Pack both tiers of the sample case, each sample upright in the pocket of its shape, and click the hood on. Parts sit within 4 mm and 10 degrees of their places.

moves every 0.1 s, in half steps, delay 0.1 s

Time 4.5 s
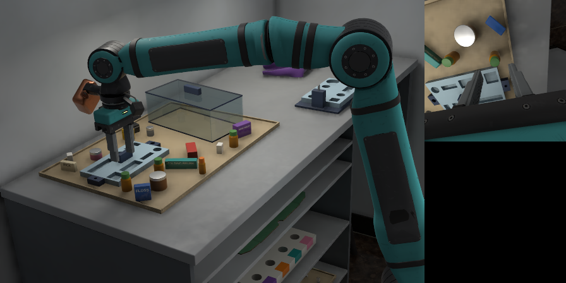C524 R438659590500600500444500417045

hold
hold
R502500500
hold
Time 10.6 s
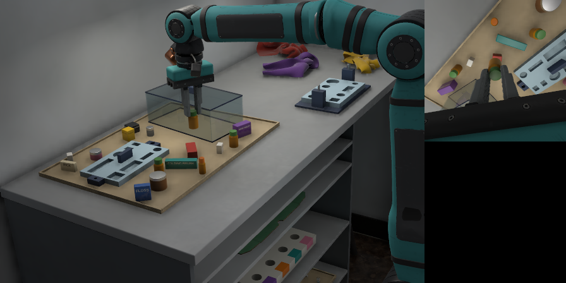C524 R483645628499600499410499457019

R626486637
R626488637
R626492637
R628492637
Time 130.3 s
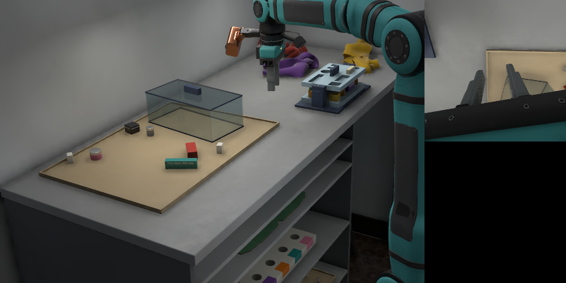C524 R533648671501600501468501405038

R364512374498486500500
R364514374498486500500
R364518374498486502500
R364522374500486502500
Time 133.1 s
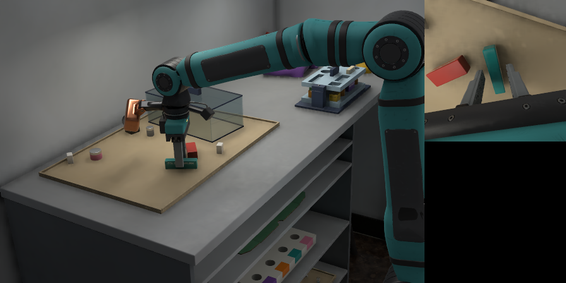C524 R471675616500600500490500400038

R502498498500500500474
hold
hold
hold
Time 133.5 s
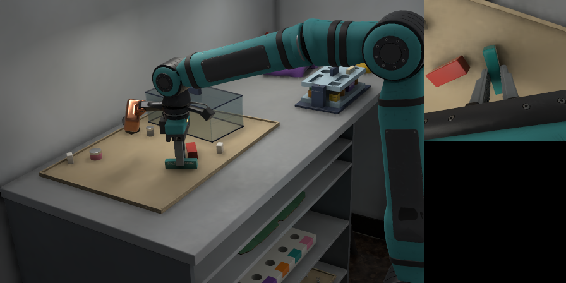C524 R471675616500600500490500400018

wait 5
R502498500
R502500502
hold
hold
R502486500
R504468502
R513434511500498500500
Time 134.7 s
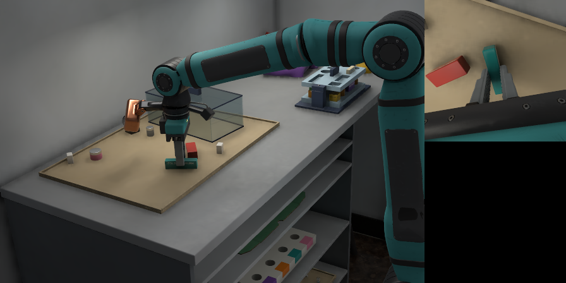C524 R471675616500600500490500400018

R527406523500494500500
R552390551500486500500
R577388578500478500500
R600400604500472500500
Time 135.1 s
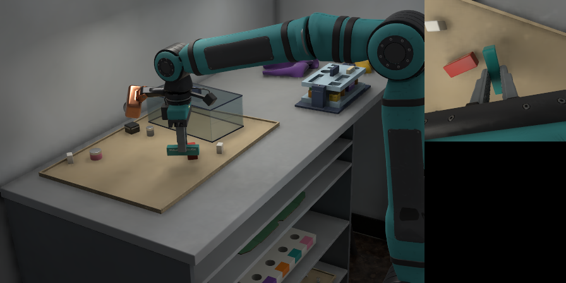C524 R474664619500600500493500400018

R614416618500468500500
R620432626502466500500
R627446629502464500500
R629456633502462498500
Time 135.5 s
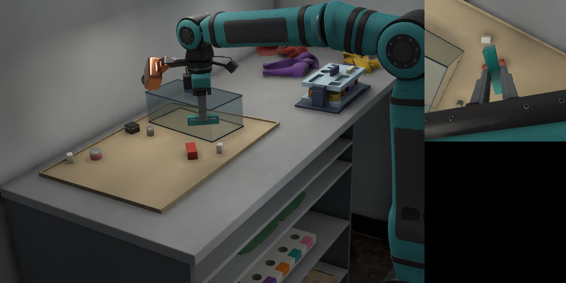C524 R489650635499600499508499400018

R631464635502462498500
R632472637502462498500
R632476637502462498500
R632482637502462498500
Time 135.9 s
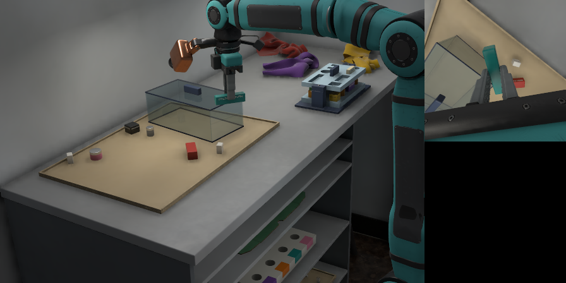C524 R510644658499600500529500404018

R632486637502462498500
R634488636502462498500
R634492636500462498500
R634496636500462498500
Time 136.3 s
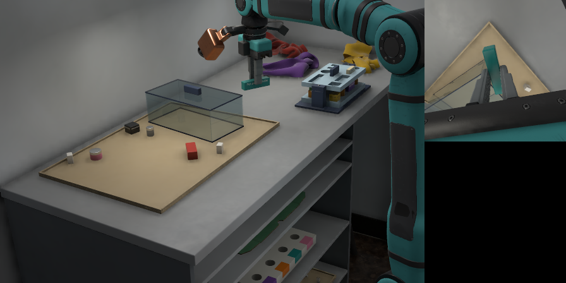C524 R530642678499600500548500412018

R634498636500462498500
R632504637502462498500
R632506637502462498500
R632512637502462498500
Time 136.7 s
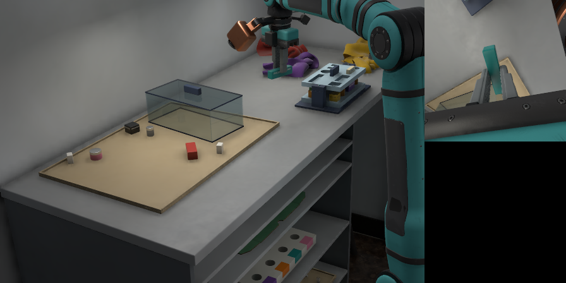C524 R549642698499600499564500423018

R631516635502464500500
R622522625502466500500
R609526611502470500500
R582530584502476498500
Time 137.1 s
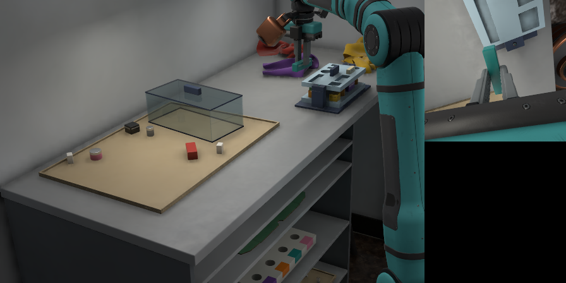C524 R568644718499600499577500437018

R556530556502484498500
R532520531
R515512512
hold
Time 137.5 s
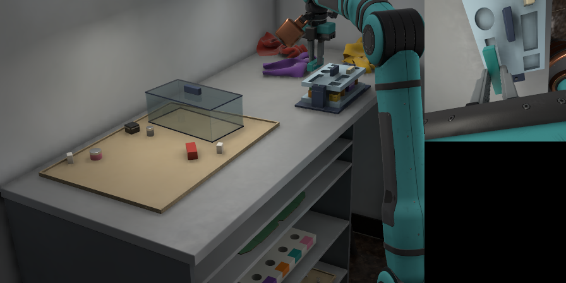C524 R577648727500600500582500443018

hold
hold
R500520498
R500540498
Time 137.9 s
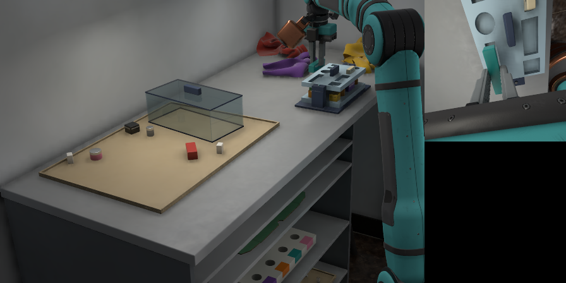C524 R577649728500600500583500444018

R500550498
R500548498
R500536496
R500528496
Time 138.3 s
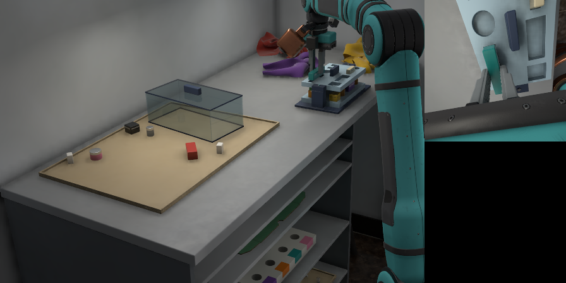C524 R577657728500600500583500444018

hold
R502512498
hold
hold
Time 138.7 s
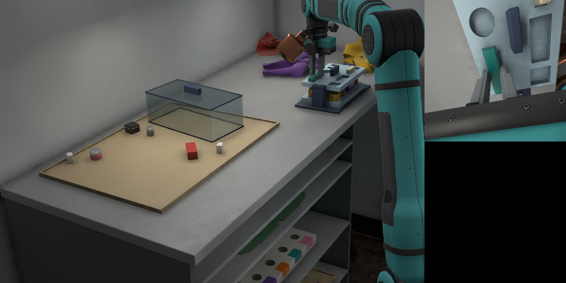C524 R577659728500600500583500444018

R502498498500498500510
R502498498500498500506
hold
hold
R500496498
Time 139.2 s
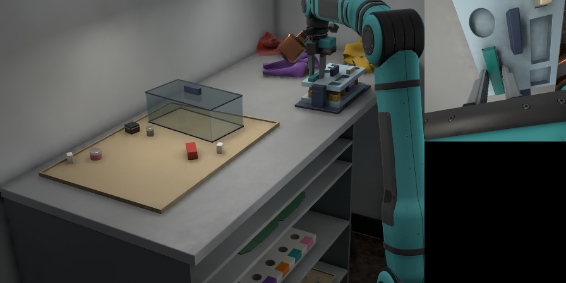C524 R577660728500600500583500444024

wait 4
R500496496
hold
hold
R500484496
R499470494
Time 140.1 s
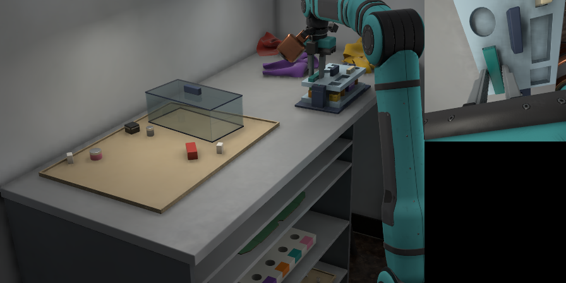C524 R577659728500600500583500444024

R488458483
R474454465500498500510
R447456435500494500500
R422462408500490500500
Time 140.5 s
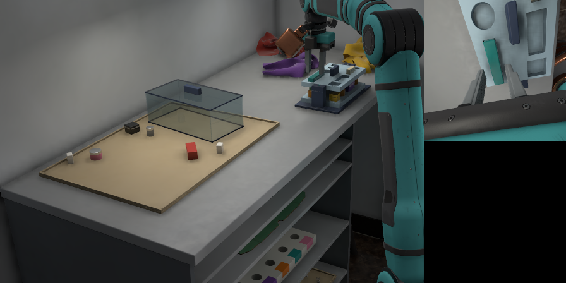C524 R574653724500600500583500445034

R401470384500488500500
R389476369500486500500
R382482360500486500500
R380488358500484500500
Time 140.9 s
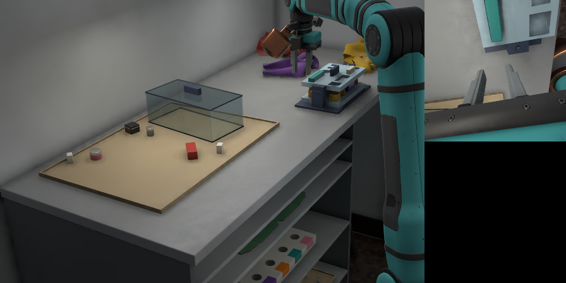C524 R561650709500600500586500450034

R378492356500484500500
R380496356500484502500
R378500356498486502500
R380506356498486502500
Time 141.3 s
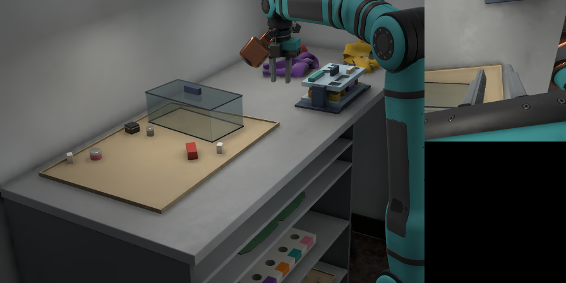C524 R542649688501600501590500457034

R378510356498486502500
R378516356498484502500
R378522358498484502500
R380528358498484500500
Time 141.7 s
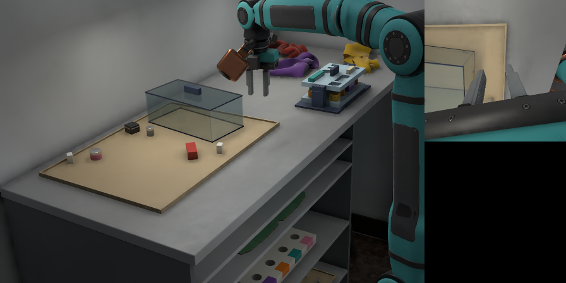C524 R524651667501600500593500464034

R382538360500486500500
R385550366500486502500
R398564380500488502500
R417574400498490502500
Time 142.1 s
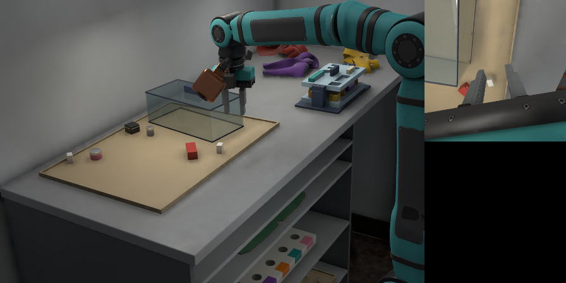C524 R505658645501600501596500471034

R442572430498492502500
R465560458
R484538480
hold
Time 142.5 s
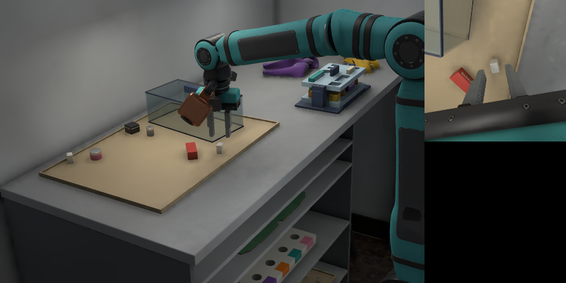C524 R497667637500600501597500475034

hold
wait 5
R502500500
hold
hold
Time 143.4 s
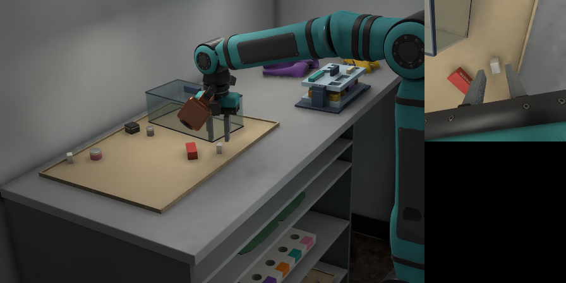C524 R497669636500600500597500475034

R502508500
R502518500
R502526500
R502528498
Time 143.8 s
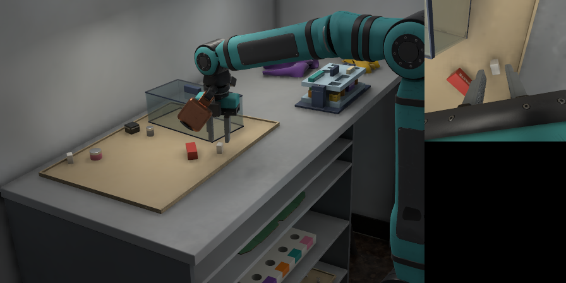C524 R497670637500600500597500475034

R502524498
R502516498
hold
hold
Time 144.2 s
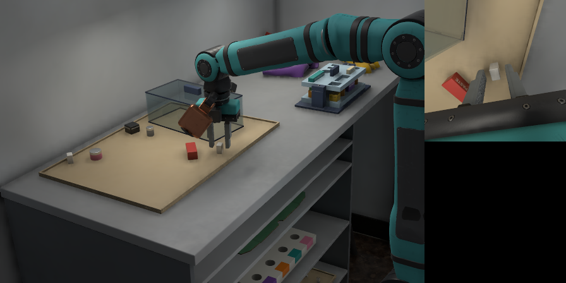C524 R497675637500600500597500475034

hold
R500498498500500500476
hold
hold
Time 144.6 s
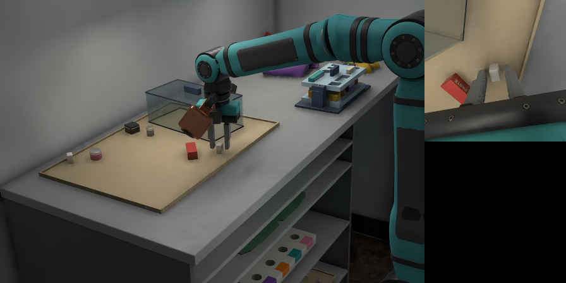C524 R497675637500600500597500475019

hold
R502498500
R502498500500500500495
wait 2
R502484500500502500500
R507470505500504500500
R523446526500512500500
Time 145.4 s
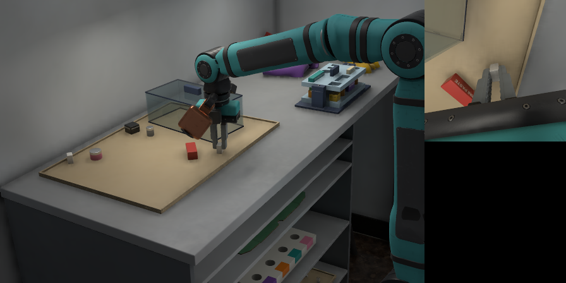C524 R497675637500600500597500475014

R544430550500522500500
R569424579500536500500
R590426605500548500500
R604434621500556500500
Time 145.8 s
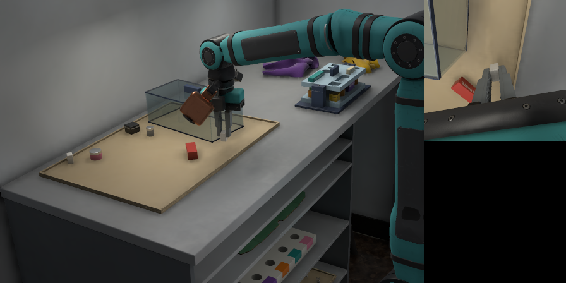C524 R502666642500600500594500466014

R611444633502560498500
R615454636502562498500
R618462638502562498500
R618468640502562498500
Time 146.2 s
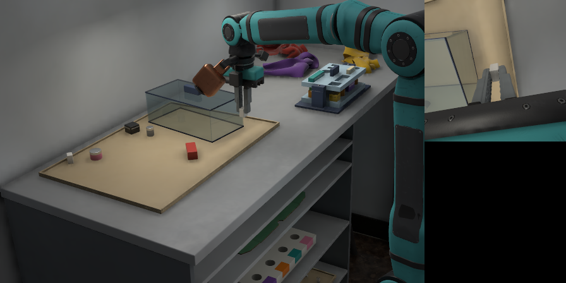C524 R517657661499600499580500440014

R620470640502564498500
R620474640502564498500
R620478642502564498500
R620480642502564498500
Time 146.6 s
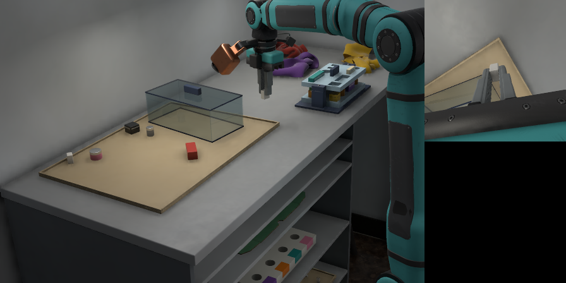C524 R537653684499600499553500415014

R620484642502564498500
R620486642502564498500
R620488642502564498500
R620488642502564498500
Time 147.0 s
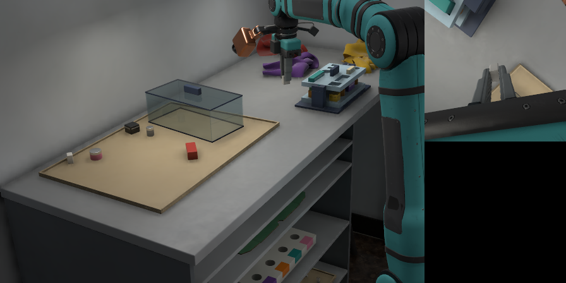C524 R554650706499600499523499403014

R620490642502564498500
R620492642502564500500
R620494642502564500500
R620496642502564500500
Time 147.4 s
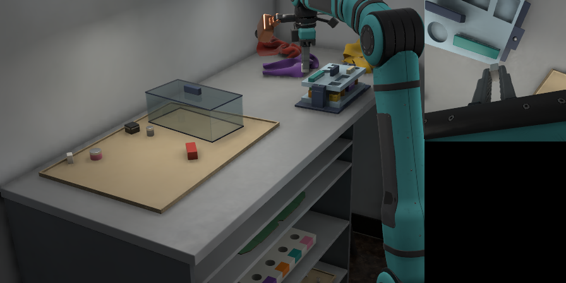C524 R570649724500600499494499400014

R618496640502564498500
R611498631502560498500
R599500616502554498500
R578502590502542498500
